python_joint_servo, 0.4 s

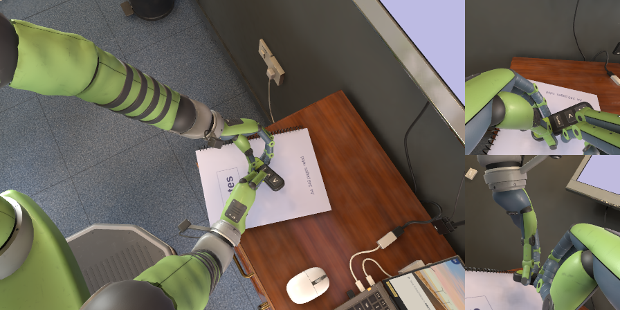R joints -31 55 -20 127 -11 -75 -1, 634 22 80, 62 35 -71, 62 35 71, 0, tips 22 48 91, 15 41 144, 6 33 81. L joints -27 44 -26 116 -39 -24 72, 653 54 74, 6 -59 -81, -98 -18 5, 28, tips 16 -21 147, 23 -64 144, 6 -65 143. Torso joints 511. Camera 485 -152 944, 14 28 -95, 88 -47 -1
right.servo_j([-0.544, 0.953, -0.353, 2.221, -0.188, -1.316, -0.026])
right.gripper.move(0.000)
right.move_thumb(0.022, 0.048, 0.091)
right.move_index(0.015, 0.041, 0.144)
right.move_middle(0.006, 0.033, 0.081)
left.servo_j([-0.471, 0.761, -0.461, 2.032, -0.676, -0.425, 1.255])
left.gripper.move(0.028)
left.move_thumb(0.016, -0.021, 0.147)
left.move_index(0.023, -0.064, 0.144)
left.move_middle(0.006, -0.065, 0.143)
torso.move(0.511)

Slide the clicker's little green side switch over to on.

right.servo_j([-0.531, 0.932, -0.366, 2.225, -0.215, -1.305, -0.017])
right.move_thumb(0.022, 0.047, 0.091)
right.move_index(0.015, 0.042, 0.144)
left.servo_j([-0.470, 0.761, -0.460, 2.032, -0.678, -0.425, 1.256])
left.gripper.move(0.014)
left.move_thumb(0.019, -0.053, 0.144)
left.move_index(0.021, -0.043, 0.136)
left.move_middle(0.005, -0.054, 0.139)
